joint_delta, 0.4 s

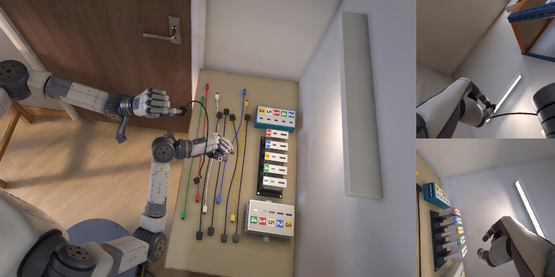R joints 23 13 -14 108 -53 -84 13, 586 -382 1009, 11 -80 -59, 81 -27 53, 8, tips 15 30 124, 15 63 125, 7 43 74, -10 40 66, -22 39 60. L joints 83 14 -97 86 -99 -42 162, 558 -210 1194, 45 -89 -4, 25 17 -95, 0, tips 18 -34 124, 17 -52 126, 7 -45 63, -10 -43 56, -22 -42 51. Torso joints 701. Base. Camera 207 -480 2000, 37 17 -91, 50 -86 4

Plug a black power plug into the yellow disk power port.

R503485491434469517554501t500500500i500500500m500501500r500500500l500500500 L449462574554621509448500t503479492i503522490m500500500r500501500l500500500
